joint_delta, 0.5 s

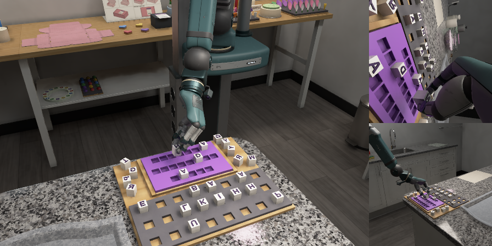R joints 31 27 126 -27 -48, 521 -298 75, 11 -59 -80, 99 9 8, 6, tips 15 33 124, 15 63 125, 7 44 69. Torso joints 682. Base. Camera 1143 -484 561, -80 26 -54, 31 95 0

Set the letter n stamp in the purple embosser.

R500479581423499494t501504499i500496499m500500501 B500500500
